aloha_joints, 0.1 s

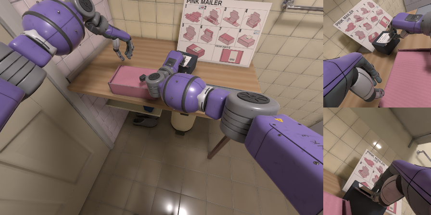R joints 92 -2 -92 55 -20 -81 105, 721 4 915, 72 -28 -64, 59 -23 77, 0, tips 16 40 124, 21 53 125, 4 54 125, -13 50 122. L joints 102 32 -56 47 87 -70 -41, 687 235 951, -1 0 -100, -68 73 0, 14, tips 15 -32 124, 21 -61 125, 4 -62 125, -13 -62 122. Torso joints 414. Base. Head 7 53. Camera 167 9 1286, 60 7 -79, 12 -99 0
[1.779, 0.562, -0.980, 0.812, 1.514, -1.221, -0.719, 0.14, 0.015, -0.032, 0.124, 0.021, -0.061, 0.125, 0.004, -0.062, 0.125, -0.013, -0.062, 0.122, 1.613, -0.028, -1.601, 0.959, -0.355, -1.409, 1.827, 0.00, 0.016, 0.040, 0.124, 0.021, 0.053, 0.125, 0.004, 0.054, 0.125, -0.013, 0.050, 0.122, 0.414, 0.000, 0.000, 0.000, 0.122, 0.918]

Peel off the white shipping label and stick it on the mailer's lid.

[1.780, 0.559, -0.980, 0.807, 1.514, -1.221, -0.721, 0.15, 0.015, -0.032, 0.124, 0.021, -0.061, 0.125, 0.004, -0.062, 0.125, -0.013, -0.062, 0.122, 1.641, 0.009, -1.569, 1.087, -0.337, -1.481, 1.757, 0.00, 0.016, 0.046, 0.122, 0.021, 0.046, 0.123, 0.004, 0.051, 0.124, -0.013, 0.049, 0.121, 0.414, 0.000, 0.000, 0.000, 0.122, 0.918]
